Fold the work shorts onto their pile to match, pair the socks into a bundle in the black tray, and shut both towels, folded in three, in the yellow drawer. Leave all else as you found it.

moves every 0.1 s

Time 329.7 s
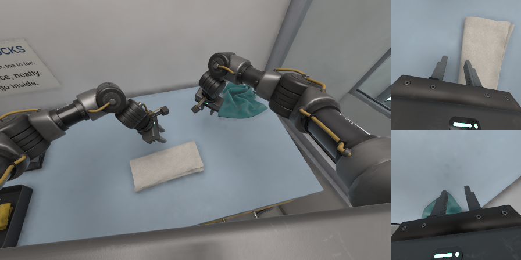C556 R515664383498597525413486547039e562588333 L468665349531593520522514403039e393596302 E494556

B500500426
B501500422
R500501501 B501500424
B500500428
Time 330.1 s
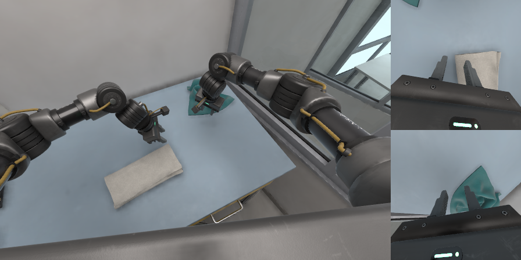C556 R516665382498597525413486547039e566588329 L468666348531593520522513403039e396596303 E494556

B499500435
R499499498 B499500442
B500500456
R497500500 B501500471
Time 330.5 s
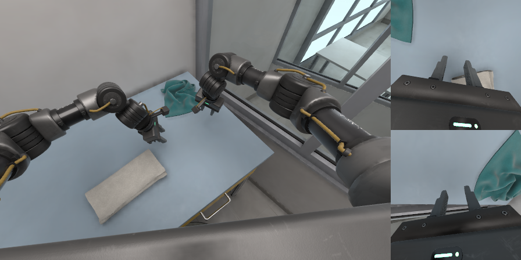C556 R515665383497597525413485547039e565588331 L468665349530593520522513403039e395596304 E494556

L497501500 B501500486
R497499500 L497500499 B505500497
B516500500
B531500500
